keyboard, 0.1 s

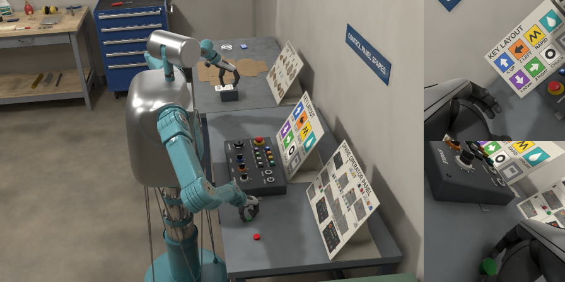R 80 1290 1462, 0 100 1, 83 0 56, 20, tips 15 22 124, 16 71 125, 6 44 74. L 28 987 2132, 0 100 0, -100 0 -8, 38, tips 15 -20 124, 24 -73 126, 6 -74 125. Base. Camera 1304, -3 53 85, 100 6 0

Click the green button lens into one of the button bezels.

R> x5
